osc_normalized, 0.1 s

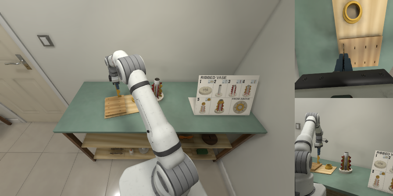R 731 130 937, 1 0 -100, -100 7 -1, 2. Camera 1 125 1525, 66 -22 -71, -31 -95 0

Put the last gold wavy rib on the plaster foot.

[-0.005, 0.002, 0.048, 0.000, 0.000, 0.000, 0.99]
